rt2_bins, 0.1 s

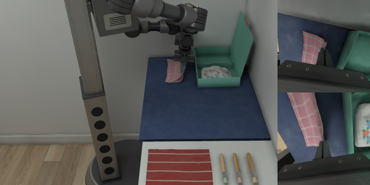R 404 51 64, -9 10 -99, 94 -32 -11, 2. L 467 231 65, -8 12 -99, 94 -32 -11, 2. Base. Camera -119 -1522 1093, 13 81 -57, 97 -22 -9

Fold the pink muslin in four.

0 131 127 123 129 131 128 255 132 127 124 130 132 130 255 128 128 128
